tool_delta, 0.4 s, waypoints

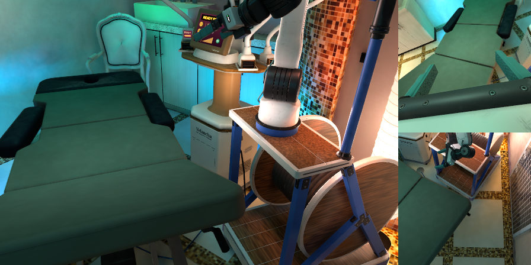R 38 184 900, -68 52 52, 65 10 75, 110. Camera 1429, 0 49 87, 100 -1 0

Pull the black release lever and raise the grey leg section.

R379415476490501458500
